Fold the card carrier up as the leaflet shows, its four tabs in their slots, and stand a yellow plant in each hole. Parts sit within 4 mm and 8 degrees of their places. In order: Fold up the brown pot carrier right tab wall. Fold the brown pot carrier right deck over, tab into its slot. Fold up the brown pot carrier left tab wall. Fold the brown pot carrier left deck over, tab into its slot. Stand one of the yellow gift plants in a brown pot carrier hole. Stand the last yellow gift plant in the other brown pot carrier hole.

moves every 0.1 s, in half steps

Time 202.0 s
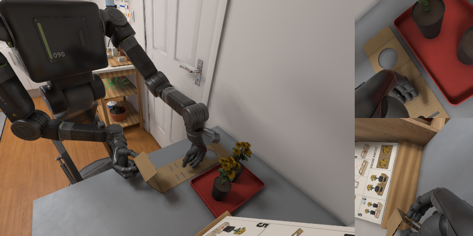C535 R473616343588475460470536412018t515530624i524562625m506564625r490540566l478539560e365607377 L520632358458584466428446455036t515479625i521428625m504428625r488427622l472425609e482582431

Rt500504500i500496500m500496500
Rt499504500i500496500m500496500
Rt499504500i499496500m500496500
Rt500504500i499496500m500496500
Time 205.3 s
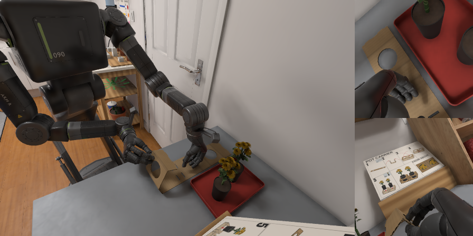C535 R484615350588524458468464412002t516539624i524556626m505555624r490543556l478542551e377605369 L520632358458584466428446455036t515479625i521428625m504427625r488427622l472425609e482582431

R517508511481498531500t500523490e522492483
R517512511481498533500e524490481
R519512512480498535500e530488477
R519512512479498537500e532486478
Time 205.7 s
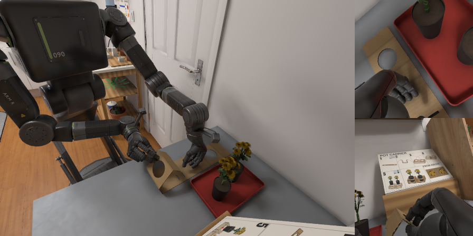C535 R487617352580538453480444420002t515539624i524556626m505555624r490543556l478542551e382603365 L520632358458584466428446455036t515479625i521428625m504427625r488427622l472425609e482581431

R519512512480498535500e533484481 Lm500486504
R519512512480498535500e535482481
R517512511481498531500e532482482
R512512507484498530500e531484482 Lm500486503
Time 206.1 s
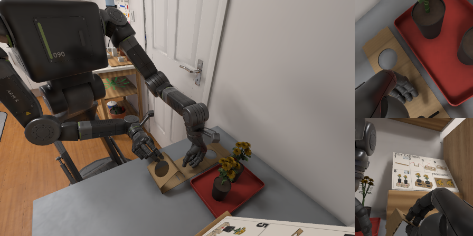C535 R491620354570547447494429429002t515539624i524556625m505555624r490543556l478542551e390599362 L520632358458584466428446455036t515479625i521428625m504428626r488427622l472425609e482581431

R510514506486498527500e528484483 Lm500485503
R509514505486498527500e527482485
R509512505486500527500e524486494
R509512505487500527500
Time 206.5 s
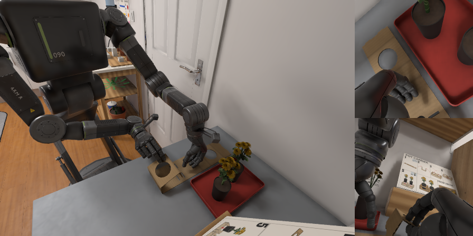C535 R492622355562552442506423437002t515539624i524556625m505555624r490543556l478542551e396596360 L520632358458584466428446455036t515479625i521428625m504428626r488427622l472425609e482581431

R507512503488498525500
R504512501490498522500 Lm500485502
R500512500490500520500
R501512498490500520500 Lm500484502
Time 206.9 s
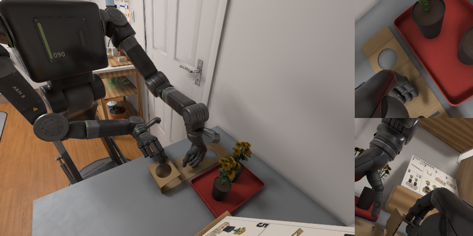C535 R493625356553555436519419445002t514539624i524556625m505555624r490543556l478542551e397595362 L520632358458584466428446455036t515479625i521428625m504428625r488427622l472425609e482582431

R501508498
R500504500500498506500
Li501499500
hold
R499500497t501522491i497485494
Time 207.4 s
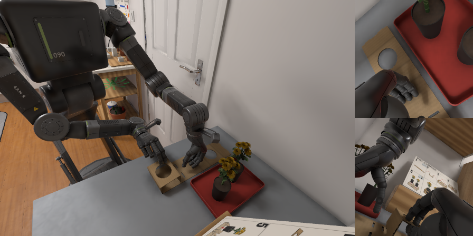C535 R493626356551556435522418447002t515539624i524556625m505555624r490543556l478542551e398595362 L520632358458584466428446455036t515479625i521428625m504427625r488427622l472425609e482582431

Lm500485503
R502500501501500503500 Li500499500
R509502505497500507500
R512502507496500509500t501523490m500491496
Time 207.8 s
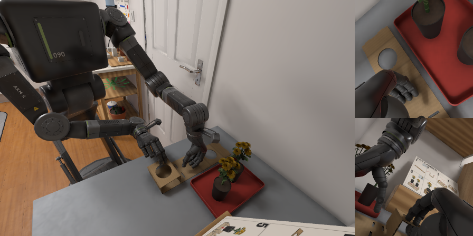C535 R493626356550556434524418448002t514538624i524555625m505555624r490543556l478542551e398595363 L520632358458584466428446455036t515479625i521428625m504427625r488427622l472425609e482582431

R509502505497500507500
R506502502500500506500 Lm500485504
hold
Li499499500
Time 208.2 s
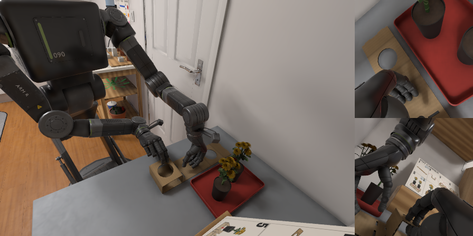C535 R495626357548556433527418450002t514538624i524555625m506555624r490543556l478542551e400594364 L520632358458584466428446455036t515479625i521427625m504428625r488427622l472425609e482582431

hold
hold
R500502500500500504500 Li500501500m500484503
R500504500498500506500
R502504501497500507500
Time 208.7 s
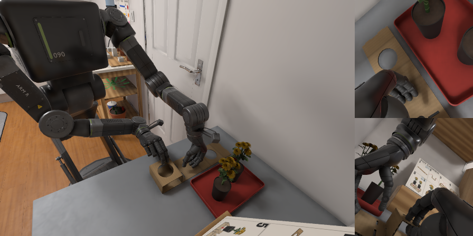C535 R495627357547556432528417451002t514538624i524555625m506555624r490543556l478542551e400594365 L520632358458584466428446455036t515479625i521428625m504428625r488427622l472425609e482582431

R502504501497498507500
R504502501499498508500
R504504501500500506500
R502502501500500504500
